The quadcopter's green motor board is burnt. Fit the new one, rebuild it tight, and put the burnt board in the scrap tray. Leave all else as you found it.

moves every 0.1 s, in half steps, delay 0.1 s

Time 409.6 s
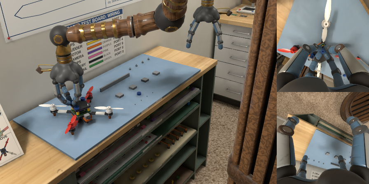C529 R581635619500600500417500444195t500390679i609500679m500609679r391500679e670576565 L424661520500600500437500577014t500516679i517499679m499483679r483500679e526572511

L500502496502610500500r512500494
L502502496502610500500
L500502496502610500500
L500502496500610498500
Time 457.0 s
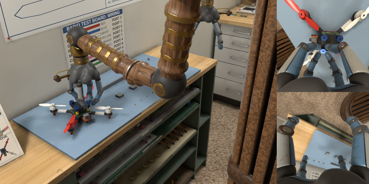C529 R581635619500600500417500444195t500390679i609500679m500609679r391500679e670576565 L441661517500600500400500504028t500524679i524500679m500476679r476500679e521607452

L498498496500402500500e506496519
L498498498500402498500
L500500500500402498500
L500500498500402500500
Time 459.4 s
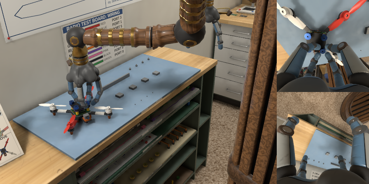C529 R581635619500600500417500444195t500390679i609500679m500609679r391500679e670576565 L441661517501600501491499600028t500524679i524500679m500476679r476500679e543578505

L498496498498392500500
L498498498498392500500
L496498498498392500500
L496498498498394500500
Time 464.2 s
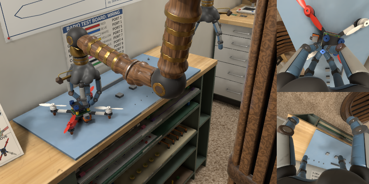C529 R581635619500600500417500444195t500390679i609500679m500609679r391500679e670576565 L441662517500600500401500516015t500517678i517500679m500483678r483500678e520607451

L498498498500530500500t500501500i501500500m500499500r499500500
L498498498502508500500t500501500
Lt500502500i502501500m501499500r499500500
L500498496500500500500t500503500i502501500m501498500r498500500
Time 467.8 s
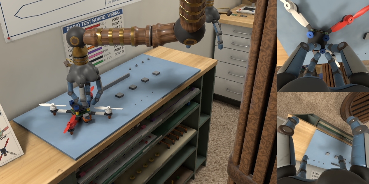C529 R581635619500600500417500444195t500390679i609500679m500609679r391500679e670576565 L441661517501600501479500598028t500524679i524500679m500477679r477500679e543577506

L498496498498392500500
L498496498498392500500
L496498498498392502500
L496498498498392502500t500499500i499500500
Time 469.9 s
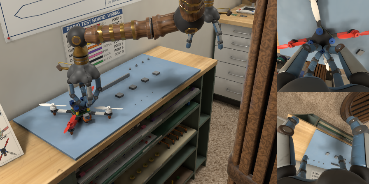C529 R581635619500600500417500444195t500390679i609500679m500609679r391500679e670576565 L441661518500600500476500597016t500517679i518500679m501481679r483500678e544577506

L500500496502608500500i487500493m500513493
L498500496502608500500
L498502496502608498500
L498500496502608498500
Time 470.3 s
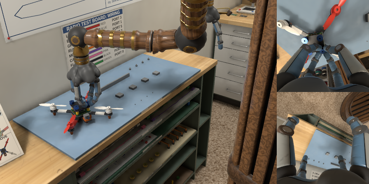C529 R581635619500600500417500444195t500390679i609500679m500609679r391500679e670576565 L441661518500600500546500589016t500516679i518500679m501481679r483500679e543587495

L498500496502608500500
L498500496502608500500
L498500496502608500500
L498500496502608498500
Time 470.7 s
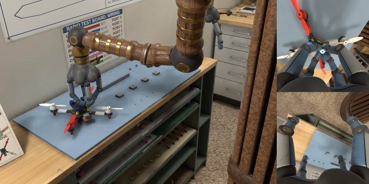C529 R581635619500600500417500444195t500390679i609500679m500609679r391500679e670576565 L441661517500600500597500526016t500516679i518500679m501481679r483500679e538598479

L498500496502606498500i488499493r511501493
L498500496502606500500e468518455
L498500496502606500500
L498500498502606500500
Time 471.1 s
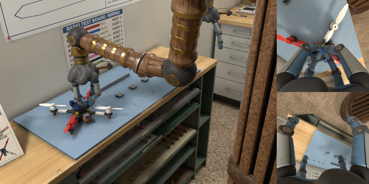C529 R581635619500600500417500444195t500390679i609500679m500609679r391500679e670576565 L441661517500600500585500447015t500516679i518500679m501481679r483500678e531604465

L498500498502604500500
L498500498502602500500e483502486
L498500498502602500500t500492495i488499494m500512494r510501495
L498500498500600500500
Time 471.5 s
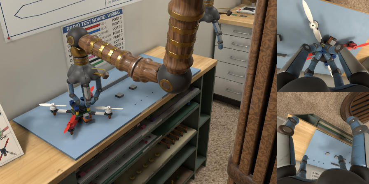C529 R581635619500600500417500444195t500390679i609500679m500609679r391500679e670576565 L441661517500600500512500401015t500517679i518500679m501482679r483500678e525606457

L498500498500598500500
L498500498502598500500
L498500498502598500500
L500500498502598500500e496500500
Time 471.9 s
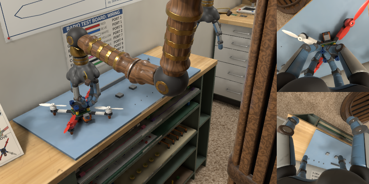C529 R581635619500600500417500444195t500390679i609500679m500609679r391500679e670576565 L441662517501600500441500419016t500517679i518500679m500482679r483500678e522606454

L500500498502598500500
L500500498500598502500
L500500498500598502500
L500500498502598500500
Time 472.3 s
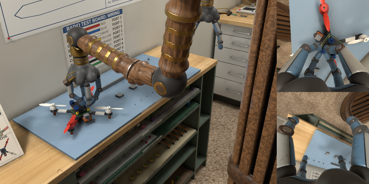C529 R581635619500600500417500444195t500390679i609500679m500609679r391500679e670576565 L441662517500600500404500472016t500517679i518500679m500482679r483500678e521607453

L500500498502598500500
L500500498500582500500t500495498i493499497m500507497r506500498
L500498496500546500500t500499500i499500500m500501500r501500500
L500498496502516500500t500501500i501500500m500499500r499500500
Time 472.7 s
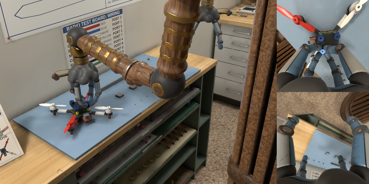C529 R581635619500600500417500444195t500390679i609500679m500609679r391500679e670576565 L441661517500600500407500537017t500517679i518500679m500481679r482500679e520607451

Lt500501499i501500499m500499499r499500499
L500500498500500500500t500502499i502500499m500498499r498500499
Lt500502499i503500499m500497499r498500499
Lt500504500i504500500m500496500r496500500
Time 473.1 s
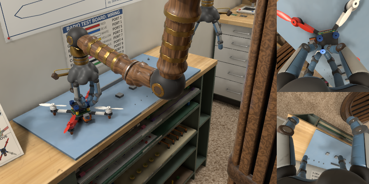C529 R581635619500600500417500444195t500390679i609500679m500609679r391500679e670576565 L441661518500600500408500538021t500519679i520500679m500479678r480501678e520607451

L500498496m500498500r498500500
L500498496500480500500m500499501r498500501
L500498498500442500500t500501500e505498514
L498498498500412500500
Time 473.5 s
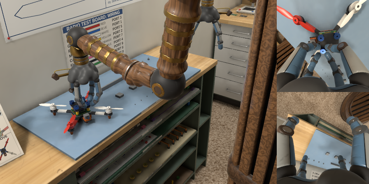C529 R581635619500600500417500444195t500390679i609500679m500609679r391500679e670576565 L441661517500600500402500519027t500523679i524500679m500476679r477501679e520607452

L500500498500402500500r499499500
L500500496500402500500
L500500496500402498500
L500498498500402498500e508496521
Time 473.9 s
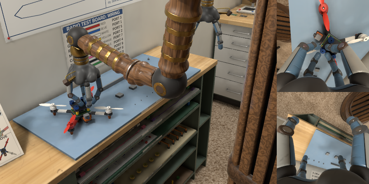C529 R581635619500600500417500444195t500390679i609500679m500609679r391500679e670576565 L441661517500600500415500447027t500523679i524500679m500477679r476500679e521607453

L500498498500402500500
L500500498500402500500
L498500496500402500500
L500498498500402498500e512494527
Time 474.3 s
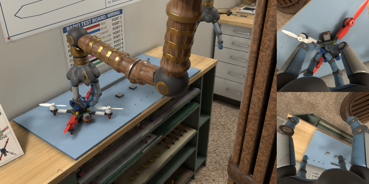C529 R581635619500600500417500444195t500390679i609500679m500609679r391500679e670576565 L441661517500600501465500406027t500523679i524500679m500477679r476500679e523607454

L500498496500402498500
L500500498498402500500
L500500498498400500500e513492531
L500500498500400498500
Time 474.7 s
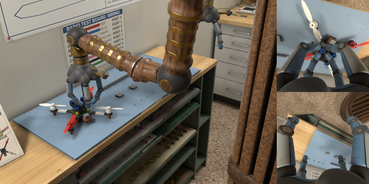C529 R581635619500600500417500444195t500390679i609500679m500609679r391500679e670576565 L441661518500600500539500408027t500523679i524500679m500477679r476500679e525606458

L500498496500398500500e519488536
L500498496500394500500
L502498498500394500500e525482551
L500500496498392500500
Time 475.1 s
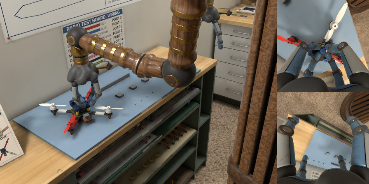C529 R581635619500600500417500444195t500390679i609500679m500609679r391500679e670576565 L441661517500600501596500472027t500523679i524500679m500477679r476500679e531603467

L500500498500392500500
L500498498500392500500e530466571
L500498498498392500500
L500498498498392500500
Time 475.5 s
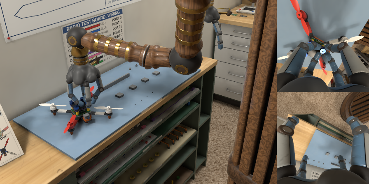C529 R581635619500600500417500444195t500390679i609500679m500609679r391500679e670576565 L441661517501600501590499543027t500523679i524500679m500477679r476500679e537599477

L498498498498394500500
L498498498498392500500
L498498496498392500500
L498498496498392502500
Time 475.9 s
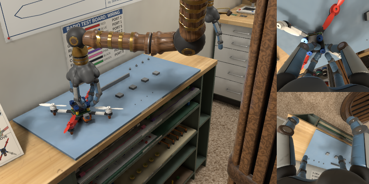C529 R581635619500600500417500444195t500390679i609500679m500609679r391500679e670576565 L441661517501600501529499596027t500523679i524500679m500477679r476500679e542588493

L498498498498392502500
L498496498498392502500
L498496498498392500500
L498498498500392500500
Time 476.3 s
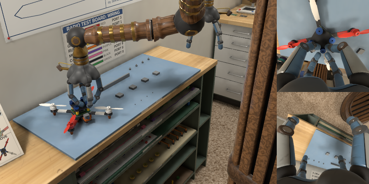C529 R581635619500600500417500444195t500390679i609500679m500609679r391500679e670576565 L441661517501600501450500586027t500523679i524500679m500477679r476500679e543575508

L496498498498392502500
L498496498498392500500
L498496498498402500500t500497500i497500500m500504500r503500500
L498498498498440500500t500495500i495500500m500505500r505500500
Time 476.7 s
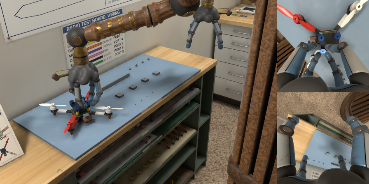C529 R581635619500600500417500444195t500390679i609500679m500609679r391500679e670576565 L441661517501600501403501522027t500523679i524500679m500477679r476500679e540561520

L498498498498476502500m500506500
L498498496t500495500i495500500m500506500r505500500
L500498498500500500500t500495500i495500500m500506500r505500500
Lt500500499i495500500m500501499r505500500
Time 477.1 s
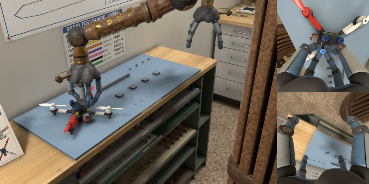C529 R581635619500600500417500444195t500390679i609500679m500609679r391500679e670576565 L441661517500600500400500503017t500518679i519500679m500482680r481500679e539557523

Lt500497498i497500498m500505497r503500498
Lt500494497i493500496m500509495r507500496
Lt500491496i489500493m500513493r511500493
L498500496500510500500t500491495i488500493m500514492r512500493
L498500496502550500500
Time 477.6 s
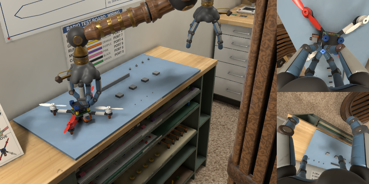C529 R581635619500600500417500444195t500390679i609500679m500609679r391500679e670576565 L441661517500600500400500506014t500517679i517500679m500483679r483500679e539557522

L498500496502590500500m500514493
L498500496500606500500t500492496
L500500496500608500500
L500500496502608500500
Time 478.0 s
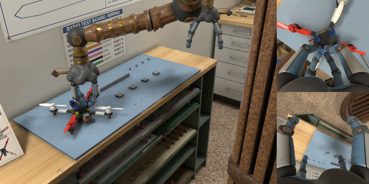C529 R581635619500600500417500444195t500390679i609500679m500609679r391500679e670576565 L441661517500600499431501572014t500517679i517500678m500484679r483500679e542569514

L498500496502610500500
L498500496502610500500e498566436
L500500496502608500500
L500500496502608500500
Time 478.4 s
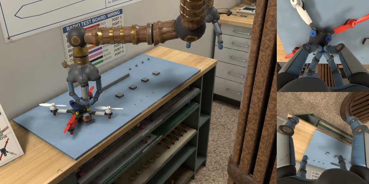C529 R581635619500600500417500444195t500390679i609500679m500609679r391500679e670576565 L441661517500600500497500600014t500517679i517500678m499484679r483500679e544580503

L498500496502608498500
L498500496502608498500
L498500496502608500500
L498500496502608500500i489501494m502513493r511499494
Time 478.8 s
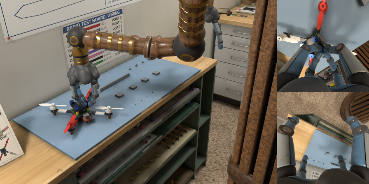C529 R581635619500600500417500444195t500390679i609500679m500609679r391500679e670576565 L441661517500600500571500570014t500518679i517500678m499484679r483500678e541592488

L498500496502608498500
L498500496502608498500
L498500496502606500500
L498500496502606500500e470518453
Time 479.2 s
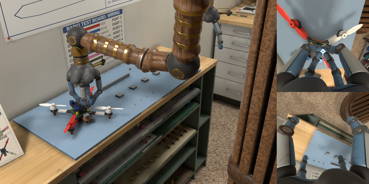C529 R581635619500600500417500444195t500390679i609500679m500609679r391500679e670576565 L441661517500600500599500485014t500518679i517500678m500484679r483500678e532602468

L498500496502608500500
L498500496502606500500
L498500496502604498500
L498500496500602498500e483504486
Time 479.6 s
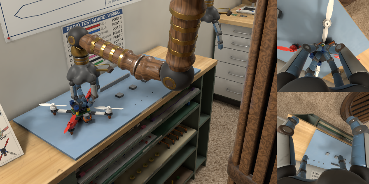C529 R581635619500600500417500444195t500390679i609500679m500609679r391500679e670576565 L441661517500600500565500424014t500517679i517500678m500484679r483500678e528605461

L498500496500602500500
L498500496502600500500
L498500496502598500500
L498500496502598500500e492500495
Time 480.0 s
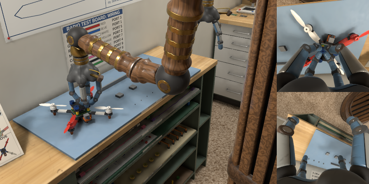C529 R581635619500600500417500444195t500390679i609500679m500609679r391500679e670576565 L441661517500600500484500401014t500517679i517500678m500484679r483500678e523606456

L498500496502598500500
L498500496500598500500
L498500496500598502500
L498500496502598502500
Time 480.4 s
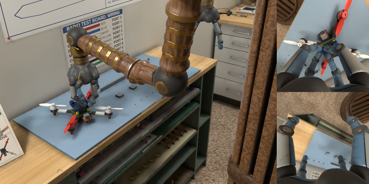C529 R581635619500600500417500444195t500390679i609500679m500609679r391500679e670576565 L441662517501600500427500431014t500517679i517500678m500484679r483500678e522606454

L498500496502598500500
L498500496500598500500
L498500496500598500500
L498500496502594500500t500493496i491501495m500511494r509499495e498500504
